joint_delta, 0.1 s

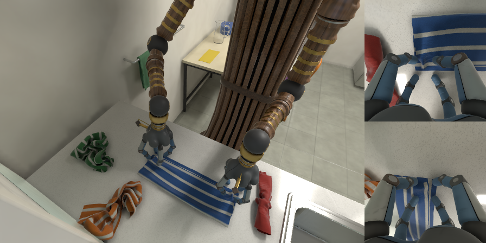R joints 51 36 -96 94 28 -80 -96, 639 -128 936, 21 3 -98, -78 60 -15, 60, tips 0 -40 179, 39 0 179, 0 40 179, -40 0 179. L joints 6 -3 -7 106 -2 -90 144, 569 236 935, 21 3 -98, 78 -60 15, 60, tips 0 40 179, 40 0 179, 0 -40 179, -40 0 179. Torso joints 637. Camera 936 250 1701, -53 -40 -75, -61 79 0

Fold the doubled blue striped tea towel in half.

R501500499502500499500501t500500500i500500500m500501500r500500500 L500500500502500498500501t500500500i500500500m500499500r500500501
